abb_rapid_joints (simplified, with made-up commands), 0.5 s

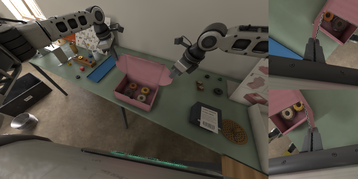R joints 98 43 -104 106 91 -65 10, 468 -127 203, 17 22 -96, 79 -61 0, 2. L joints 85 37 -85 69 98 -81 -53, 560 190 204, 3 -27 -96, -100 -9 -1, 2. Torso joints 469. Base. Head 9 54. Camera 112 11 533, 58 9 -81, 15 -99 0
T_ROB_R: MoveAbsJ [98.2,43.2,-104.1,105.5,90.7,-64.5,9.8], v10, fine, tool0;
T_ROB_R: g_MoveTo 1.9;
T_ROB_L: MoveAbsJ [85.3,36.7,-85.3,69.4,98.2,-80.5,-53.1], v10, fine, tool0;
T_ROB_L: g_MoveTo 1.9;
Set_torso [469.3];
Set_base [0.0,0.0,0.0];
Set_head [8.9,53.8];

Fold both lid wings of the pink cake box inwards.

T_ROB_R: MoveAbsJ [99.1,40.3,-106.1,114.4,77.6,-66.0,45.6], v80, fine, tool0;
T_ROB_R: g_MoveTo 0.3;
T_ROB_L: MoveAbsJ [84.8,45.1,-87.4,87.8,91.0,-71.5,-22.1], v150, fine, tool0;
T_ROB_L: g_MoveTo 0.5;
Set_torso [473.1];
Set_base [-0.1,0.0,0.0];
